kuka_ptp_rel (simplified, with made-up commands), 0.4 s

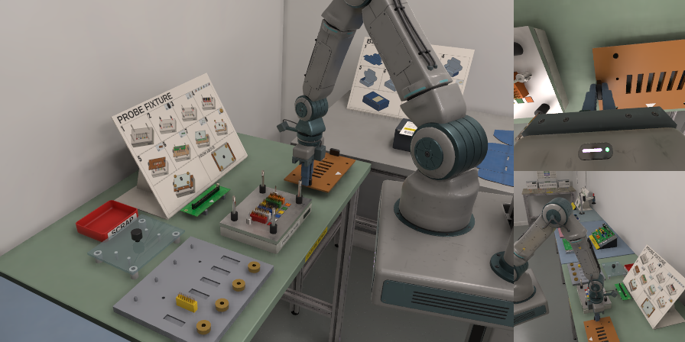R joints 42 38 3 125 -5 18 -20, 375 -255 44, 0 0 -100, -26 -97 0, 9. Torso joints 611. Base. Camera 204 920 725, 23 -84 -48, -97 -26 0

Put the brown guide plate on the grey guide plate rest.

PTP_REL {A1 -0.14, A2 0.90, A3 -0.14, A4 -0.21, A5 -0.04, A6 -0.70, A7 0.07}
GRIP(0.0)
